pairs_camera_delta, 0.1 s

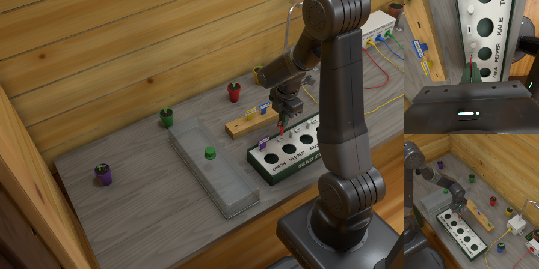R 273 -41 1303, 6 68 73, 52 60 -60, 2. Base. Camera 1077, -6 -68 -73

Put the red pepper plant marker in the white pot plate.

position x=-1 y=+4 z=+3 grip=-2 | base forward=+0 left=+0 turn_left=+0.0
